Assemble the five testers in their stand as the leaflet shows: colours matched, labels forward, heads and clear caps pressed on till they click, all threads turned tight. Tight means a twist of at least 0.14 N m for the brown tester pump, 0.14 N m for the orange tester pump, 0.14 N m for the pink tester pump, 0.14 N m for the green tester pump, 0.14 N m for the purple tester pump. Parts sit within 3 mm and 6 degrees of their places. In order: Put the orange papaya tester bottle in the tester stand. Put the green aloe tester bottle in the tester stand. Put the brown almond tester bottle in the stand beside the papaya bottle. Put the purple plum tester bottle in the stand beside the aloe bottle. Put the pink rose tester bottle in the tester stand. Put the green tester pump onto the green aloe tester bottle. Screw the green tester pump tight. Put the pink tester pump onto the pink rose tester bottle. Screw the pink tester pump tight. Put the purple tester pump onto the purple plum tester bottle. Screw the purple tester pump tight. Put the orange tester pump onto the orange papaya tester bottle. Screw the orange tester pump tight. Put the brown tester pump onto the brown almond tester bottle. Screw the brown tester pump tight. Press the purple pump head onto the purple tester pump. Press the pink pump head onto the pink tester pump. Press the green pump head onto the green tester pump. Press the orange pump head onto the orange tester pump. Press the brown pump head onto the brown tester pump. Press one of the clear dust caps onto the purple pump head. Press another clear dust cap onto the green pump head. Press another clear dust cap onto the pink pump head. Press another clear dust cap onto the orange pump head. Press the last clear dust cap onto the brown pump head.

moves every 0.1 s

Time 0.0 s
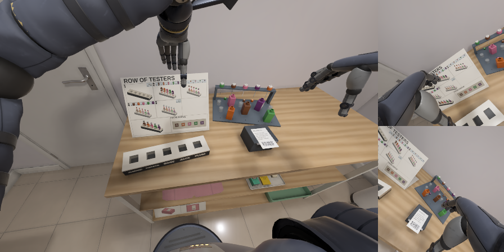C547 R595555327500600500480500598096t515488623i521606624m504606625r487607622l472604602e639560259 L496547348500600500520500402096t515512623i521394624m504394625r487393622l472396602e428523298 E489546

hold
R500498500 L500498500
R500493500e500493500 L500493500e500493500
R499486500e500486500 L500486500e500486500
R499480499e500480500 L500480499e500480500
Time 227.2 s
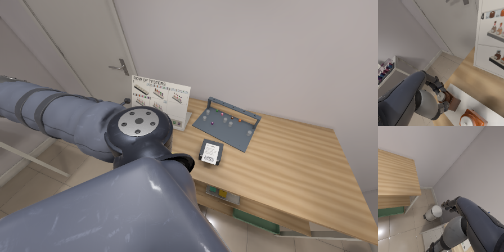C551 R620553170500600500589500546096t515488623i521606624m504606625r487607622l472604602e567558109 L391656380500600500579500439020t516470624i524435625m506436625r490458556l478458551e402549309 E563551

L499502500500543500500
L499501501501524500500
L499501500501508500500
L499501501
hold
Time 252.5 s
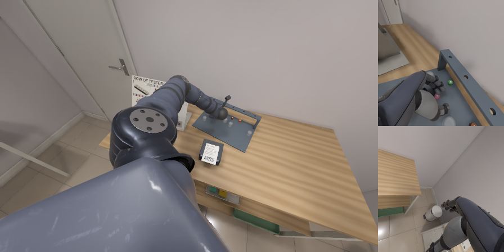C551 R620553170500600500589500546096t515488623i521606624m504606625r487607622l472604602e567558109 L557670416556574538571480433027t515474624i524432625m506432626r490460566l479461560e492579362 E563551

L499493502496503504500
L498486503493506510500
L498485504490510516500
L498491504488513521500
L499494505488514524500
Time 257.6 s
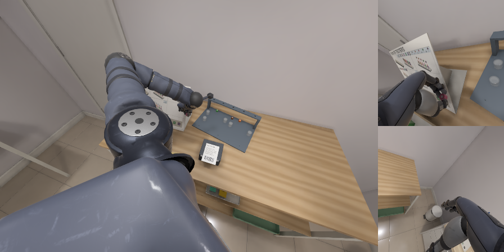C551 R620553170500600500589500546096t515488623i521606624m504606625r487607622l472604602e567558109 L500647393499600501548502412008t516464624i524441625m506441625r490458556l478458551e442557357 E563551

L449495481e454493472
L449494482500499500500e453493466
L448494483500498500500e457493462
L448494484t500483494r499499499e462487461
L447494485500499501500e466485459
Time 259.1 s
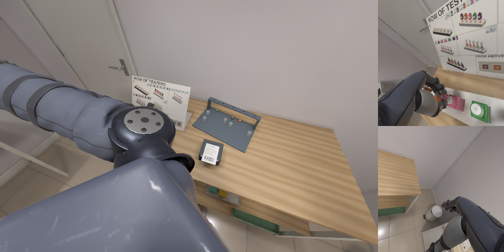C551 R620553170500600500589500546096t515488623i521606624m504606625r487607622l472604602e566558109 L427647372497600501553502415008t515464624i524441625m506441625r489457556l478458551e404541310 E563551

hold
L500500500
hold
L500500500
L500501500501500500500
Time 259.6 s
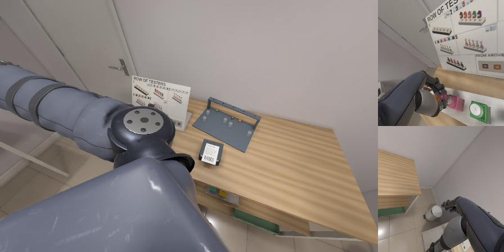C551 R620553170500600500589500546096t515488623i521606624m504606625r487607622l472604602e566558109 L426648372496600501553503415008t515464624i524441625m506441625r489457556l478458551e404541311 E563551

L500503499503500501500
L500504498503500501500e496510493
L500504498e496512492
L500504499e496509493
hold
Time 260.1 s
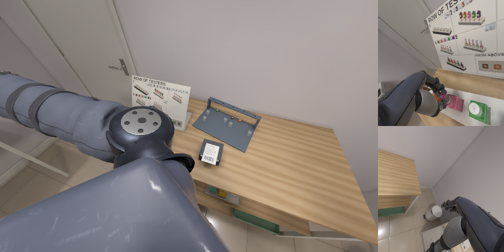C551 R620553170500600500589500546096t515488623i521606624m504606625r487607622l472604602e566558109 L427649372496600504553506415008t515464624i524441625m506441625r489457556l478458551e403546308 E563551

hold
hold
L499504501e496511491
L499507500e494521485
L499509500e493526481
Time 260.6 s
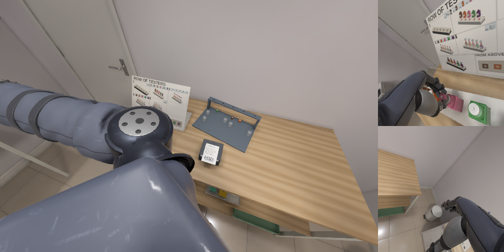C551 R620553170500600500589500546096t515488623i521606624m504606625r487607622l472604602e566558109 L426650372495600504553506415008t515464624i524441625m506441625r489457556l478458551e401550304 E563551

L499511500e496527484
L499511500e498521489
hold
L499503500
L499499500e500493504
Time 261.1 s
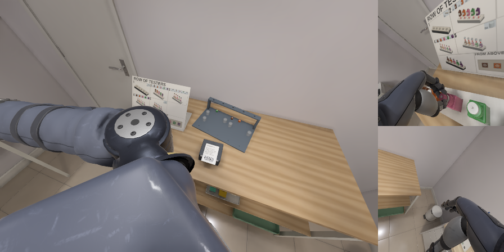C551 R620554170500600500589500546096t515488623i521606624m504606625r487607622l472604602e566558109 L426652373495600505553507415008t515464624i524441625m506441625r489457556l478458551e400557300 E563551

L499497501e501488506
L500496501e502487508
L500496500t500486495i499507497
Lt500489496i499506498m500507497
hold
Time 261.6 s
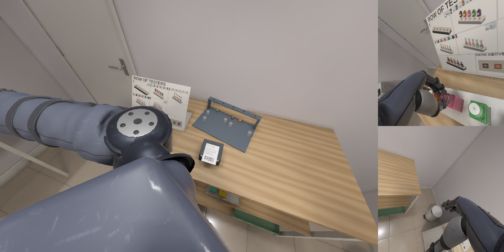C551 R620553170500600500589500546096t515488623i521606624m504606625r487607622l472604602e567558109 L426650372495600504553506415008t515464624i524441625m506441625r489457556l478458551e401552302 E563551

hold
hold
L500503501e501500504
L500505500e502499507
L501504500e501499505
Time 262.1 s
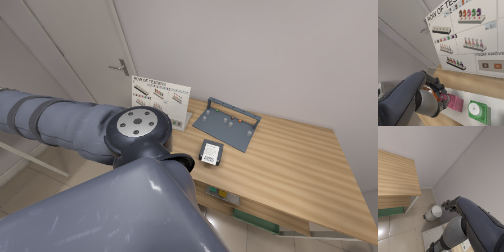C551 R620553170500600500589500546096t515488623i521606624m504606625r487607622l472604602e566558109 L426651372495600504553506415009t515465624i524441625m507441625r489457556l478458551e401552303 E563551

Le501500503
Lt501486496m499508497
hold
Lt501488496i499505498m499506497
Lt500496499i500502500m500502499e501497503
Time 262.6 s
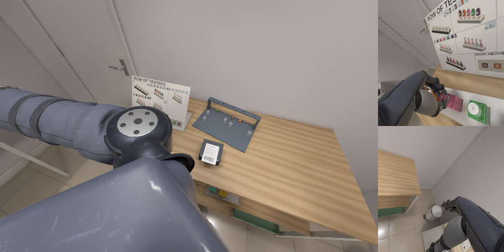C551 R620553170500600500589500546096t515488623i521606624m504606625r487607622l472604602e566558109 L427651372495600504553506415008t515464624i524441625m506441625r489457556l478458551e401552304 E563551

L499500500t500501500i500499500m501499500
Lt500503500i500498500m501498500e501493504
L500497500t500504500i500497500m501497500
L502488500500500499500t500504500i500496500m500496500e503482505
L507479502501499498500t500506500i500494500m500494500r500502504l501502503e505473508
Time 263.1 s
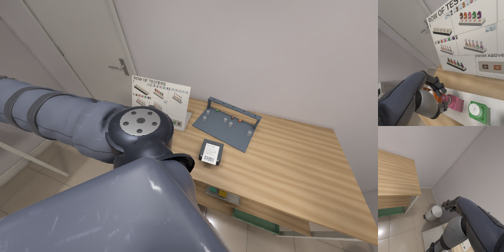C551 R620553170500600500589500546096t515488623i521606624m504606625r487607622l472604602e567558109 L427648372496600504553505415018t515469624i524437625m507437625r489457556l478458551e402547306 E563551

L524483507501497494500r500501504l500501503e505487512
L541493512502495490500r500502507l501502505
L550499515503494487500l500501503
L552501516503494487500r500500504l500500502e506524521
L551502515504495487500i499500500r500500502l500500502e507525521
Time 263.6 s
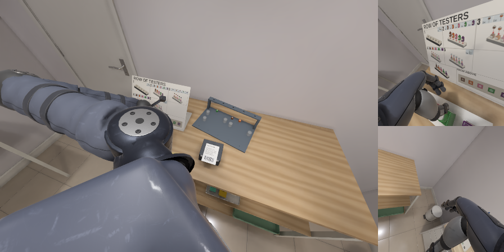C551 R620553170500600500589500546096t515488623i521606624m504606625r487607622l472604602e566558108 L450645379515598509561498421025t515473624i524433625m507433625r490459563l478460557e405549314 E563551

Re500501500 L551502514504495487500r500500502e509526522
L552502514505495487500e512527524
L552502515505495487500r500500502l501500501e516525527
L552502515505495488500l501500501
L552502514505495488500
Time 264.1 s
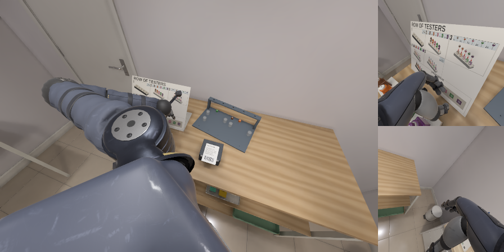C551 R620553170500600500589500546096t515488623i521606624m504606625r487607622l472604602e567558109 L476646387534592519566491426025t515473624i523433625m507433625r490460566l479460559e412562329 E563551

L552502514506496488500l500500501
L551502514506496488500
L552502514507496489500
L552502515507496489500
L552502515507497489500
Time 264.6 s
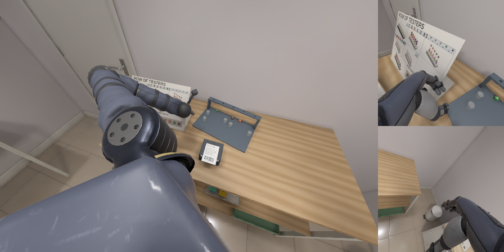C551 R620553170500600500589500546096t515488623i521606624m504606625r487607622l472604602e567558109 L504647395550580533569485430025t515473624i523433625m507433625r490460566l478460559e432564349 E563551

L552504516507497490500
L550508518506497491500
Re499500500 L549511521505498493500e566497523
Re499500500 L546515524504498495500e555510513
L543519527503499496500e548518507
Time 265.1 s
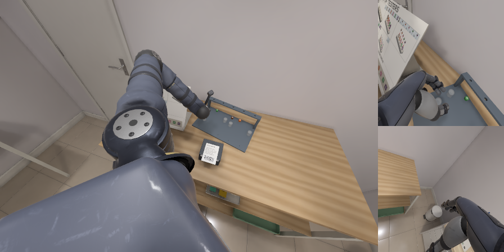C551 R620553170500600500589500546096t515488623i521606624m504606625r487607622l472604602e566557109 L531650406559568543570483431025t515473624i523433625m507433625r490460566l478460559e466558365 E563551

Re503502501 L539522531e542523502
L535525533e540524499
L534525534e542522496
L533523533e544521493
L526519526
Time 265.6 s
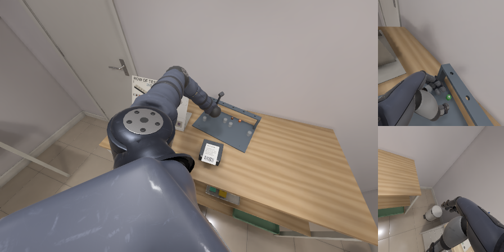C551 R620554170500600500589500546096t515488623i521606624m504606625r487607622l472604602e567559109 L552665425561566544570482431025t515473624i523433625m507433625r490460566l478460559e490571364 E563551

L518513519
L508506511
L502501504
hold
hold
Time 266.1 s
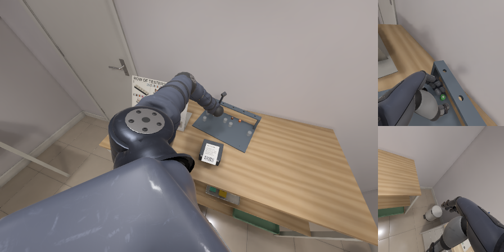C551 R620553170500600500589500546096t515488623i521606624m504606625r487607622l472604602e567559109 L556668428561566544570482431025t515473624i523433625m507433625r490460566l478460559e498576362 E563551

L505504503
L509508507
L512510508
L510509507
L506509504
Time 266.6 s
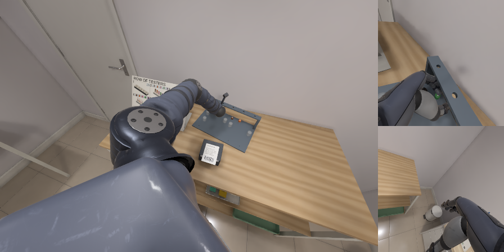C551 R620553170500600500589500546096t515488623i521606624m504606625r487607622l472604602e567559109 L560672431561566544570482431025t515473624i523433625m507433625r490460566l478460559e503581359 E563551

L502508501
L500505500
L499502499
L496501493
L494500487
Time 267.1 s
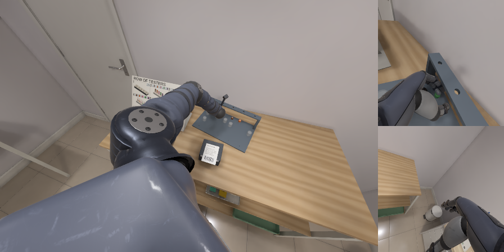C551 R620554170500600500589500546096t515488623i521606624m504606625r487607622l472604602e567559109 L559674430561566545570483431025t515473624i523433625m507433625r490460566l478460559e504583358 E563551

L492500484
L492500483
L492500482m499499501
L493500482
L493501483
